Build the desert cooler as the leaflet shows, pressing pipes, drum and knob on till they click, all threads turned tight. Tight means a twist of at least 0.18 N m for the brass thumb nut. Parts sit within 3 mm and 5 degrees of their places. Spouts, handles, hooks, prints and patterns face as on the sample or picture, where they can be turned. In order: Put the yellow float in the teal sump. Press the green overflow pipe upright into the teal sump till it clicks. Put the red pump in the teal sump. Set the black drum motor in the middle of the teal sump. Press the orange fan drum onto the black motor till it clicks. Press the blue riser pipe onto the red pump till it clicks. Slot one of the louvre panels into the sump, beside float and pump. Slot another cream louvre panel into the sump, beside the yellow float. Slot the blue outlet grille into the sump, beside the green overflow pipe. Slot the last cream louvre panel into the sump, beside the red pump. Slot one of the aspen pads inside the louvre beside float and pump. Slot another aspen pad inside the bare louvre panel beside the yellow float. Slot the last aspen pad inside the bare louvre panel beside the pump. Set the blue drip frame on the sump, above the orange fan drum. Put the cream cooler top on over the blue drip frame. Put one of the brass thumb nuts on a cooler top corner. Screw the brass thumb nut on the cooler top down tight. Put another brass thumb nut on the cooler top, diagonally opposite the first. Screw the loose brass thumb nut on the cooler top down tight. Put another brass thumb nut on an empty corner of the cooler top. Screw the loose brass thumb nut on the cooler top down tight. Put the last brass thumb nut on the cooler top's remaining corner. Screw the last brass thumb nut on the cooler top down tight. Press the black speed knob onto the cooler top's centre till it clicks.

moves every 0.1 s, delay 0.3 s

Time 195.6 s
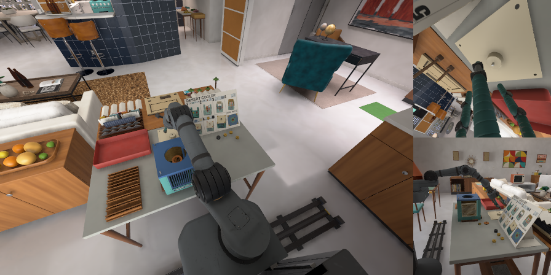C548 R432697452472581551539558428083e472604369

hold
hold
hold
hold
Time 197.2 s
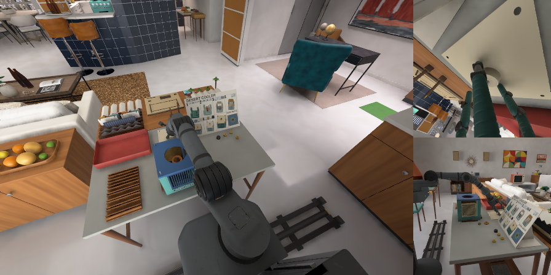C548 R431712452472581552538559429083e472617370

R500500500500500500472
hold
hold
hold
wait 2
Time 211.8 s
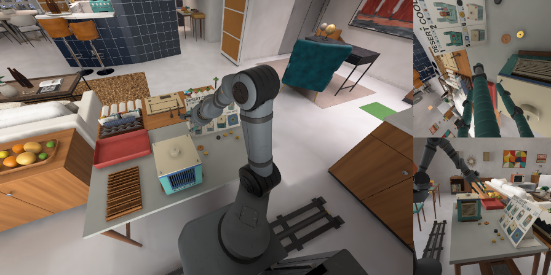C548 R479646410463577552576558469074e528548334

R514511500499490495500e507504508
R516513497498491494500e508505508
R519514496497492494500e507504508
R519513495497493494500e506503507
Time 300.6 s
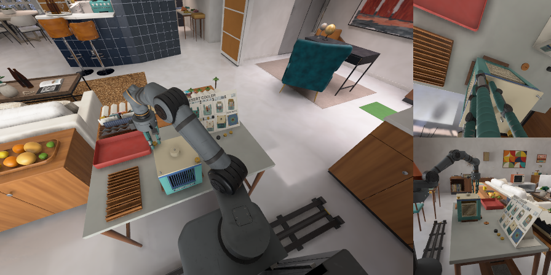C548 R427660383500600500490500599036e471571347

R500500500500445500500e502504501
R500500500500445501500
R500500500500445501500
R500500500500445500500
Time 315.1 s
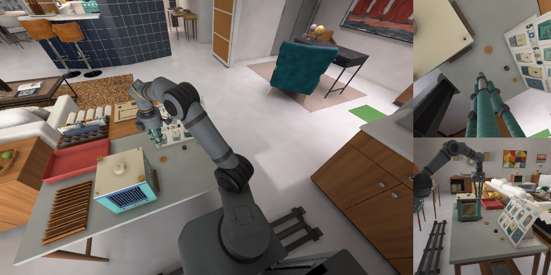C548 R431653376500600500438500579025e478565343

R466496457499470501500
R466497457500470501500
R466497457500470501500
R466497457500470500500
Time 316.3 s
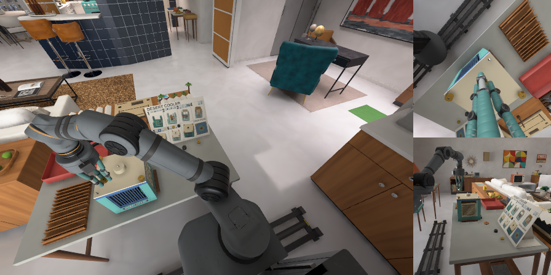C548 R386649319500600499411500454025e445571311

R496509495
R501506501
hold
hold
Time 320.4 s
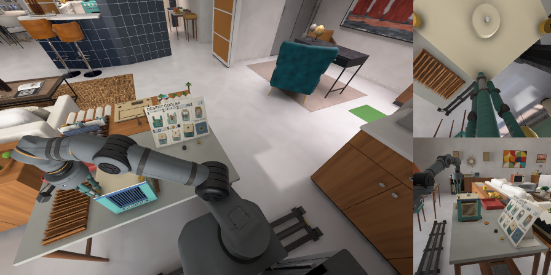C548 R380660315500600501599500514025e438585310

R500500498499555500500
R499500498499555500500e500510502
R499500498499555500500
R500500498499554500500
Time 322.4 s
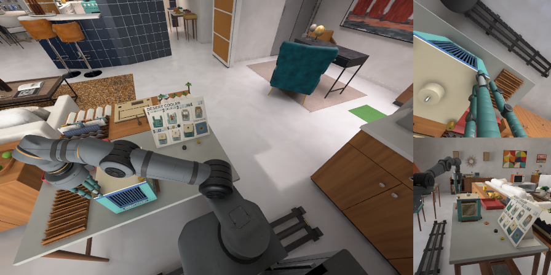C548 R379660315500600500532500405036e438591311

R500500500500445500500
R500501500500445500500
R500500500500445501500
R500499501500445501500
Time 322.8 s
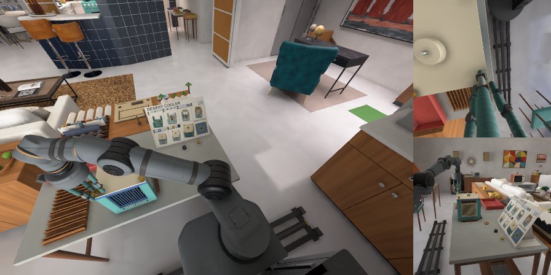C548 R379660315500600500592500461036e438588311

R500500500500445500500
R499500500500446500500
R500500500500445501500
R501500500500445501500e501498500
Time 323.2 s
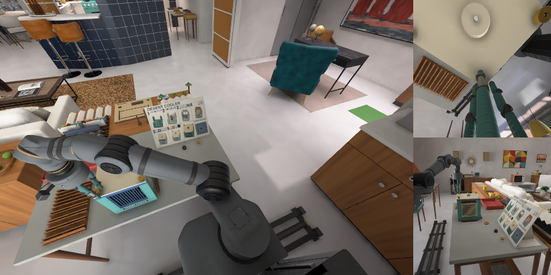C548 R379660315500600500591500542036e438585310

R501499500500445500500
R499500500500445500500
R499500500500445500500
R500500500500445501500
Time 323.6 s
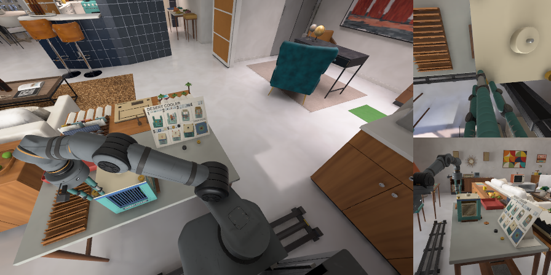C548 R379659315500600500530500595036e438583310

R501500501500446501500
R501500500501446500500
R499500499501445500500
R499500499500445500500e499502500
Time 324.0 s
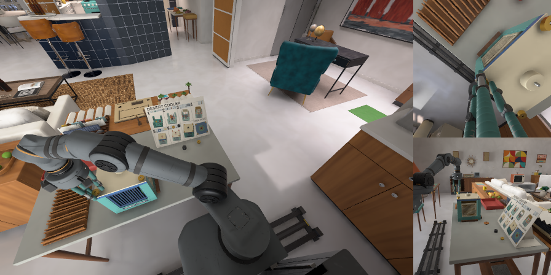C548 R380660315500600500450500586036e438581310

R500500501500445500500
R501500501500445500500
R500500500500445501500
R500501499500445501500
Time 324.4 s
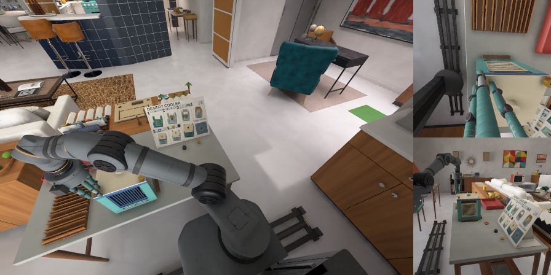C548 R379660315500600500402500520036e438581309

R500500500500449500500
R500500500500468500500
R500500500500489500500
hold
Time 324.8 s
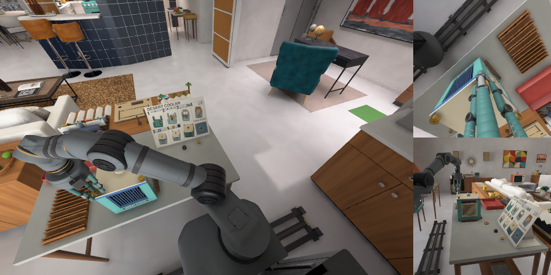C548 R379660315500600500418500443036e438579309

hold
R499500500500523500464
R499500500500546500500
R500500500500555499500e501504501
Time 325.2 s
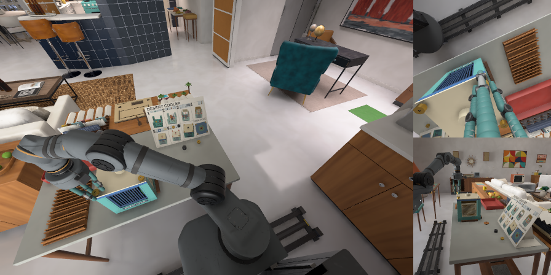C548 R380660315500600500424500435036e438579309

R501500500500555499500
R501500500500555500500
R501500500500555500500
R501499500500555499500
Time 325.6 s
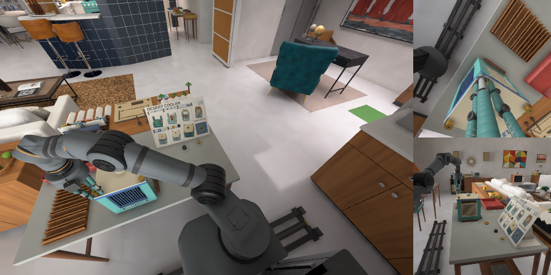C548 R380660315500600500400500505026e438580309

R501499499500555499500e499504500
R501499499499555499500
R501499499499554500500
R501499499500555500500
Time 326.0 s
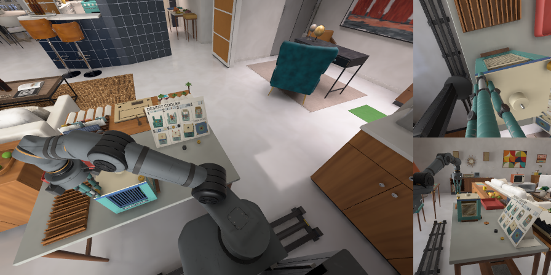C548 R380660315500600501437499577025e438581309

R501499499499555499500e500506502
R500499499499555499500
R500499499500555499500
R500499499500555500500
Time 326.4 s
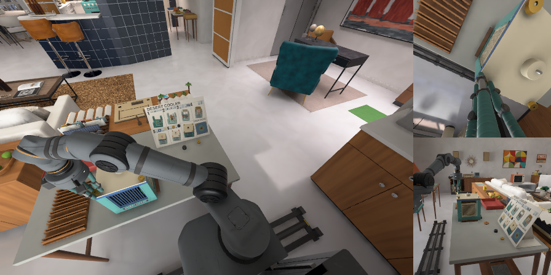C548 R380660315500600500514500599025e439582310

R500499499499555500500
R500499499499554499500e499506501
R500499499499555499500
R500499499499555500500
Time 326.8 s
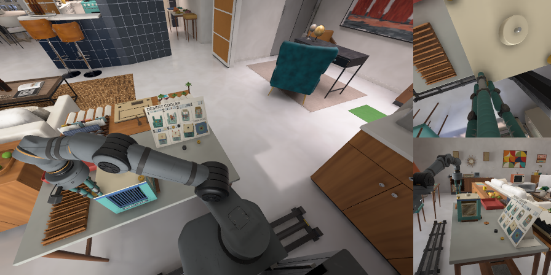C548 R380660315500600500583500556025e438584310

R500499499500555500500e500506501
R500499499500555500500
R500499499499554500500
R500499499499555500500
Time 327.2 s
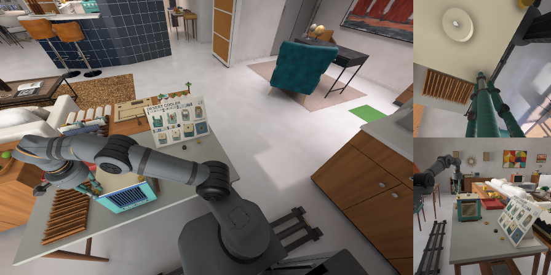C548 R380660315500600501597500476025e438586310

R500499499499555500500e499509502
R500499500499554500500
R500499500499555500500
R500499500499555499500
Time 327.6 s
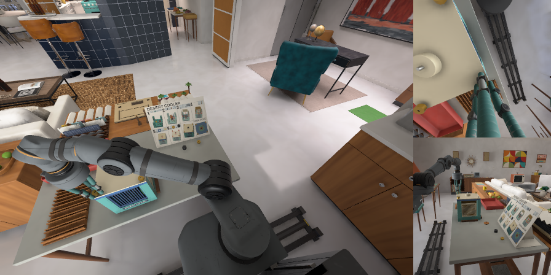C548 R380660315500600500548500412025e438590311

R500499500499551500500e497511502
R500499500499531500500
R500499500500511500500
hold
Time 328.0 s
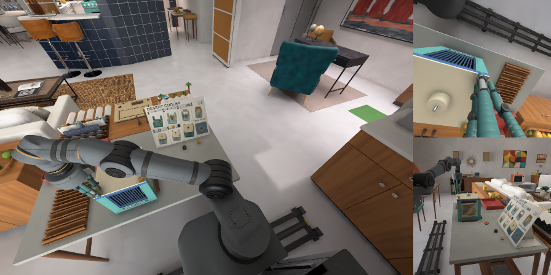C548 R380660315500600500470500405025e438594311

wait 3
R500498500
hold
hold
R500498500500477500511
R500498500500454500500
R500498500500446500500
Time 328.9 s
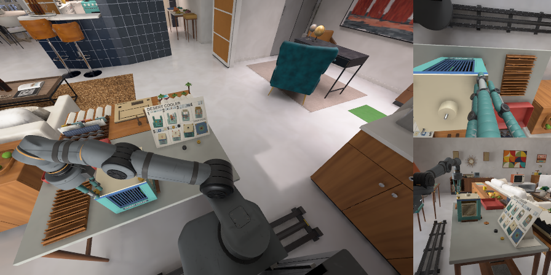C548 R380660315500600500461500408025e438595311

R500500499500445500500
R500500500500445501500
R501501499500445501500
R501500500500445500500
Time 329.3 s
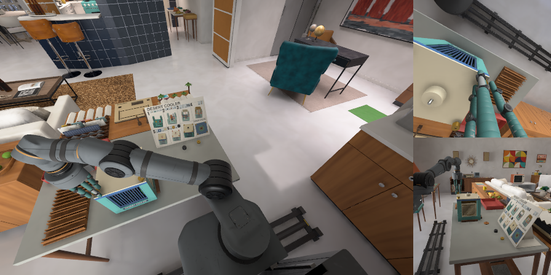C548 R379659315500600500525500403036e438590311

R500500500500445500500e499496499
R499500500500445500500
R500500500500445500500
R500499501500445501500
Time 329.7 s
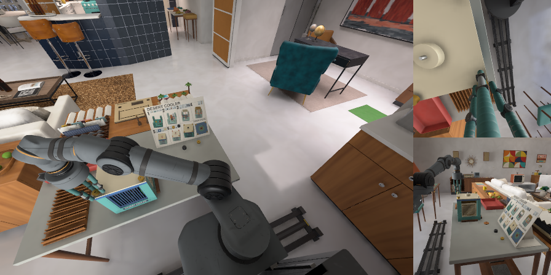C548 R379659315500600500588500453036e438587310

R500500500500445501500
R500500500500445500500
R500500500500445500500
R500500500500446500500e500499500
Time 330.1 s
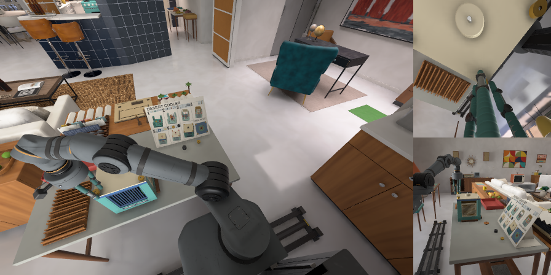C548 R379659315500600500594500535036e438584310

R500500500500445500500
R500500501500445501500
R500500500500445501500
R500500500500445500500
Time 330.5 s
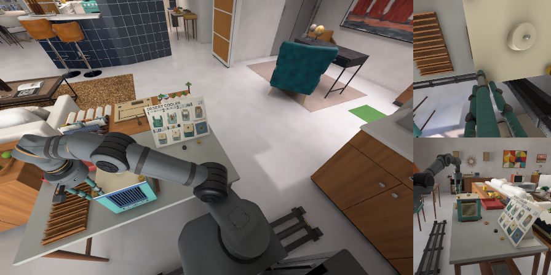C548 R379659315500600500538500593036e438583310

R500500500500445500500
R500500500500445500500
R500500500500446500500
R500500500501445501500e500501500
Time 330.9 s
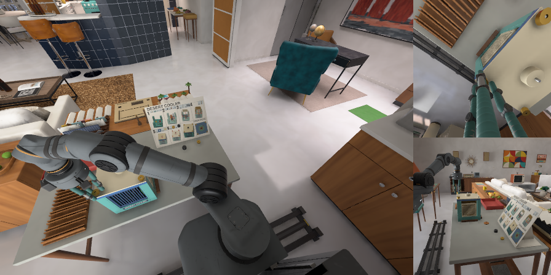C548 R379659315500600500456500590036e438581309

R500500499500445501500
R501500500500445500500
R500500500500445500500
R499500500501445500500
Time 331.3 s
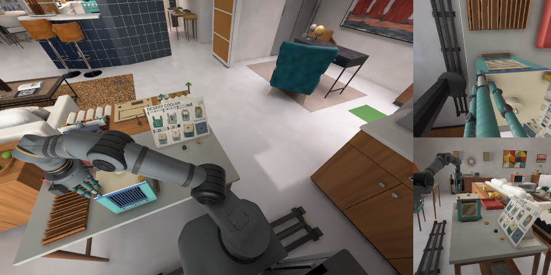C548 R379660315500600500404500527036e438580309

R500500500501449501500
R501500501500468501500
hold
hold
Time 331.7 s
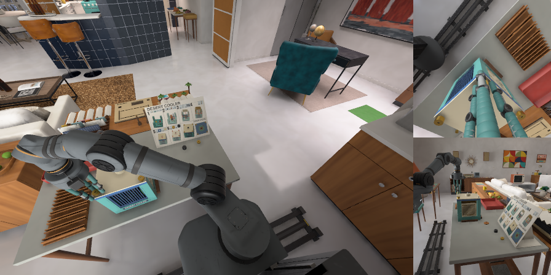C548 R379660315500600500415500448036e438579308

hold
R499500499
hold
R500500500500512499464
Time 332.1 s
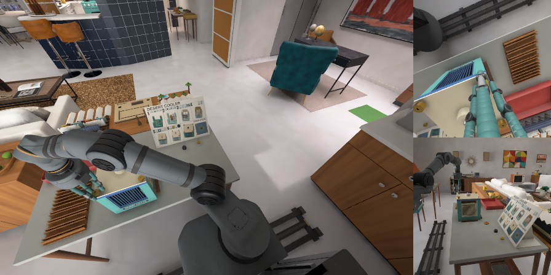C548 R380660315500600500426500433036e438579309

R500500500500534499500
R500500500500550500500
R500500500500555500500e502505502
R500500499500555500500
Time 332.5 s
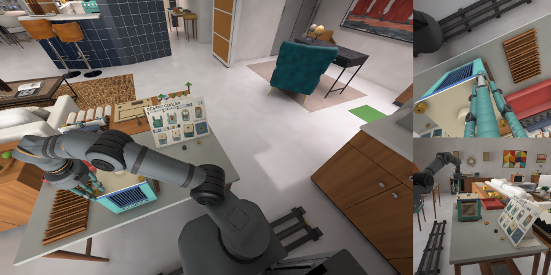C548 R379660315500600500417500444032e437579309

R500500499500555499500
R500500499499555499500
R500500499499556500500
R500499499500556500500
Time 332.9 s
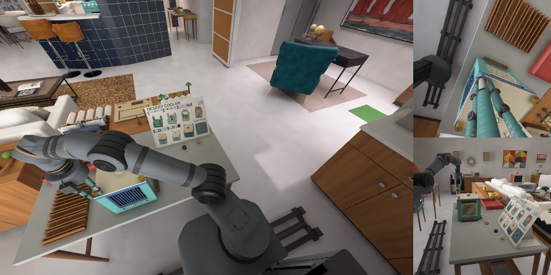C548 R379660315500600500403500523025e438580309

R500499499499555500500
R500499499499554500500e501506503
R500499499500555500500
R500499499499555500500
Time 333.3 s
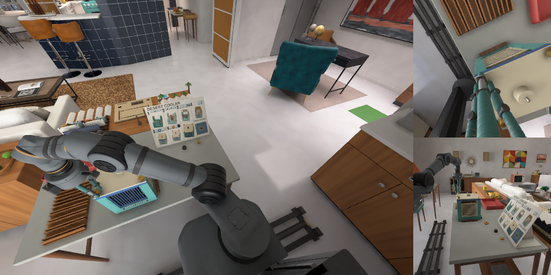C548 R379660315500600500452500588025e438581309

R500499499499555500500
R500499499500555500500
R500499499499555500500
R500499499499555500500
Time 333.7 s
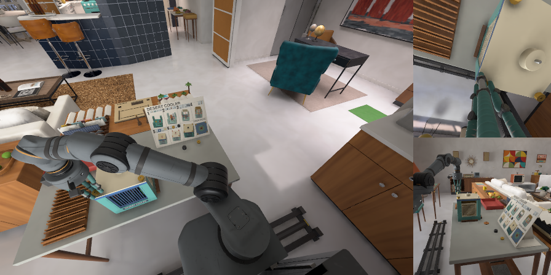C548 R380660315500600500533500594025e438583310

R499499499499555499500e499509502
R499499499499555499500
R499499499500555500500
R499499499500555500500
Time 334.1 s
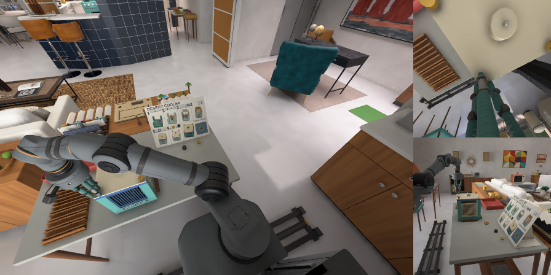C548 R380660315500600500592500539025e438585310

R500499500500555500500
R500499500500555500500
R500499500500555500500e499509501
R500499500500556500500
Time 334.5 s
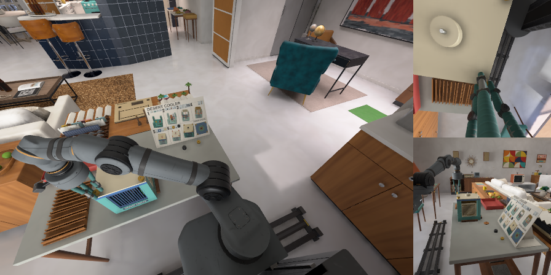C548 R380660315500600500591500458025e438587310

R500499500499555499500
R500499500499555499500
R500499500500555500500
R500499500500543500500
